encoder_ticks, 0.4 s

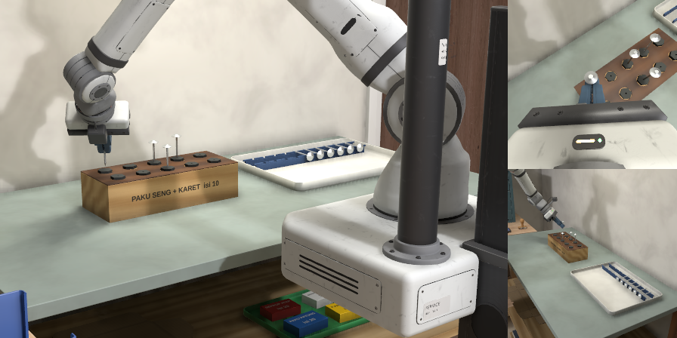R joints -38 41 98 -68 46 122, 638 257 127, 60 -38 -71, -54 -84 0, 2. Torso joints 574. Base. Camera -813 948 506, 78 -56 -26, -58 -81 0
1621,2515,3167,1279,2572,3436,2,574,0,0,2048

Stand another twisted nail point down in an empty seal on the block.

1622,2519,3165,1275,2569,3439,0,574,0,0,2048
